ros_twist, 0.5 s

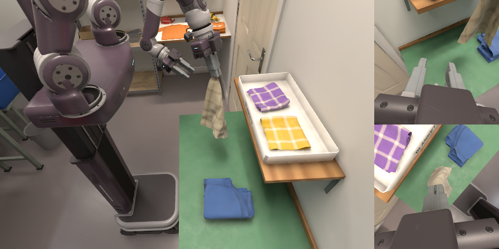R 451 -25 1252, 29 -25 -93, -66 -75 -1, 2. L 355 183 1123, 77 -37 -52, -54 -81 -22, 36. Base. Camera 371 -630 1653, -4 68 -73, 100 -2 -7

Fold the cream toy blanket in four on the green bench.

right_twist: {linear: {x: 0.006, y: -0.022, z: 0.001}, angular: {x: 0.00, y: 0.00, z: -0.32}}
right_gripper: {position: 0.001}
left_twist: {linear: {x: -0.001, y: -0.124, z: -0.083}, angular: {x: -0.44, y: -0.09, z: -0.09}}
left_gripper: {position: 0.036}
cmd_vel: {linear: {x: 0.000, y: 0.000}, angular: {z: 0.000}}
